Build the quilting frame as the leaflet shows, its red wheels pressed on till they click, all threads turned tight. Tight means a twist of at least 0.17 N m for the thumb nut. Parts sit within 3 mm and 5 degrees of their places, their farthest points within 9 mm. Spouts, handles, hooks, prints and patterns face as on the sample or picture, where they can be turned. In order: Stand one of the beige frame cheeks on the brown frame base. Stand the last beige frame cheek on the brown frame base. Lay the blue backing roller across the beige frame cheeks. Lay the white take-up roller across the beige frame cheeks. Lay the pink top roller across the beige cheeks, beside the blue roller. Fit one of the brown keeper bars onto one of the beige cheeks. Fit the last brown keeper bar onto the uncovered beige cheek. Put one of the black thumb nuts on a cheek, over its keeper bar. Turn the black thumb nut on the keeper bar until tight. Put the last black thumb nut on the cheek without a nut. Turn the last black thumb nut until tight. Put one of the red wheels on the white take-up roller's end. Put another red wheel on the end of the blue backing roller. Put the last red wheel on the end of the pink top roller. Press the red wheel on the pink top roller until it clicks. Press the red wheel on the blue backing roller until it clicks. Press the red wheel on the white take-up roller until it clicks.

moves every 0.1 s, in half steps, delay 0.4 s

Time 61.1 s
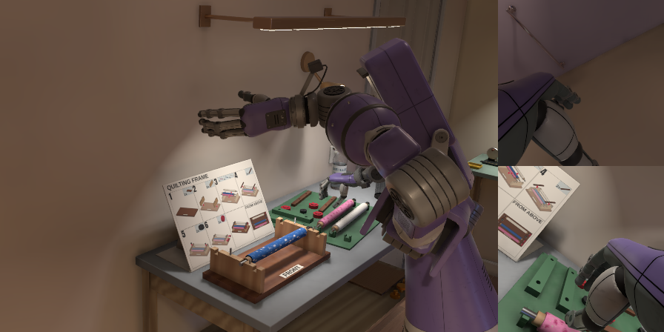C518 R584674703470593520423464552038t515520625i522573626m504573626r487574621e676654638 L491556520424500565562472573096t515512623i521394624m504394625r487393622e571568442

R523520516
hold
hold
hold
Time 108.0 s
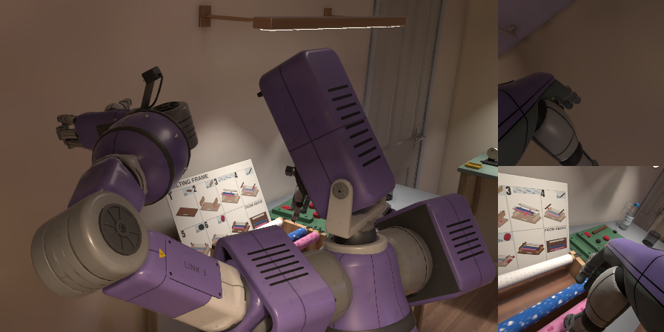C518 R545650617478597508502492600036t515520624i521572625m504569625r488571622e612639550 L434556490469500595591472530096t515512623i521394624m504394625r487393622e462568382

Rt500501500i500499500m500499500
Rt500502500i500499500
Rt500507499i500497500m500498500 B500498501
Rt500501500i500501500m499500500 B501496502
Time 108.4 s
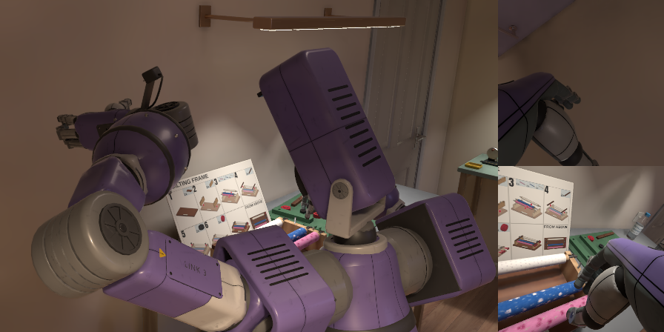C518 R550652620480598507495492600025t515526624i521565625m504567625r488568622e614639549 L434556490469500595591472530096t515512623i521394624m504394625r487393622e462568382

Rm500501500 B501494503
B502492503
R500500502 B502489505
B503487506
B503485507
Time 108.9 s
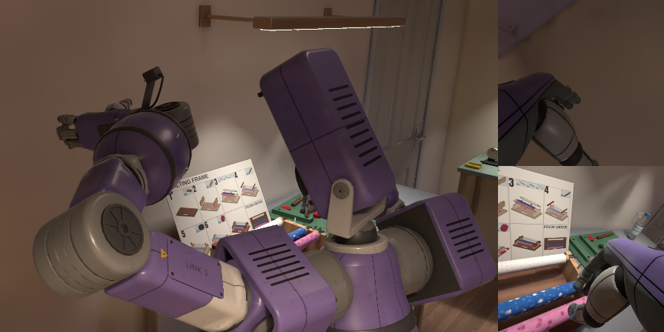C518 R550652621480598507495492600022t515529624i521566625m504566625r488568622e615639550 L435556490468500595591472531096t515512623i521394624m504394625r487393622e463568383

B503483507
B504481509
B504479510
B505477511
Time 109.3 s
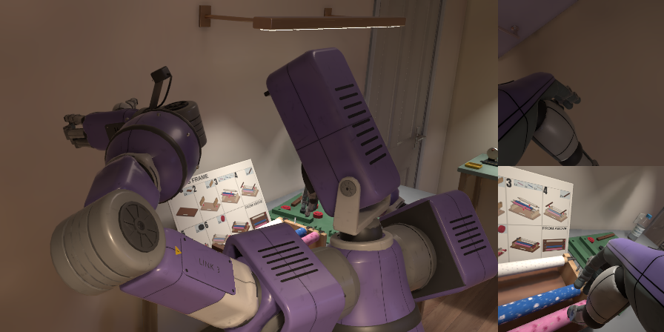C518 R551652625480598507493492599024t515528624i521567625m504567625r488568622e616639555 L438556493467500594591472532096t515512623i521394624m504394625r487393622e468568385

B505475511
B506473512
B506471513
B506469514
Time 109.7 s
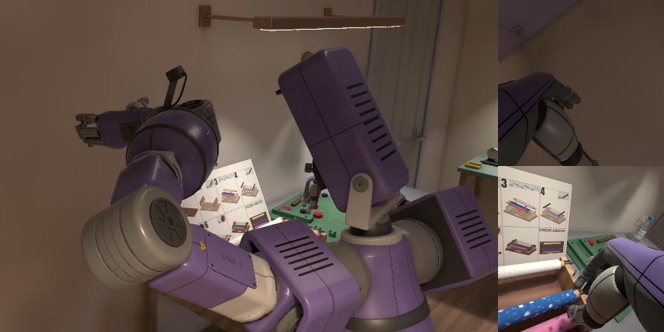C518 R552652630480598506491492599024t515528624i521567625m504567625r488568622e619639563 L442556495464500593590472534096t515512623i521394624m504394625r487393622e476568389

B507468515
B507466516
B508465516
B508464517
